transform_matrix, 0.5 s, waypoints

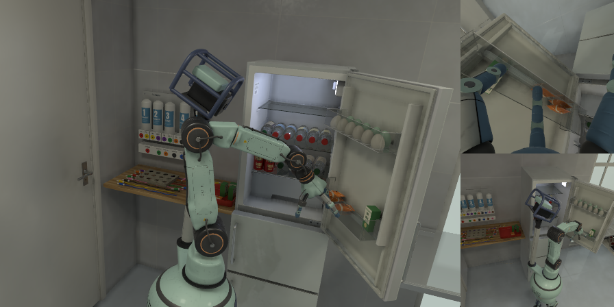R 425 -4 365, 62 0 -78, -12 99 -9, 107, tips 0 -64 147, 97 56 127, -7 4 147. Base. Camera -182 -1059 925, 20 93 -31, 98 -18 7
matrix: -0.774 -0.116 0.623 0.425 -0.150 0.989 -0.001 -0.004 -0.616 -0.094 -0.782 0.365; gripper: 0.107; thumb: 0.000 -0.064 0.147; index: 0.097 0.056 0.127; middle: -0.007 0.004 0.147
base: 0.000 0.000 0.000

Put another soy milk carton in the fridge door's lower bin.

matrix: -0.849 -0.148 0.508 0.386 -0.167 0.986 0.009 0.112 -0.502 -0.077 -0.861 0.203; gripper: 0.106; thumb: 0.000 -0.063 0.147; index: 0.098 0.056 0.126
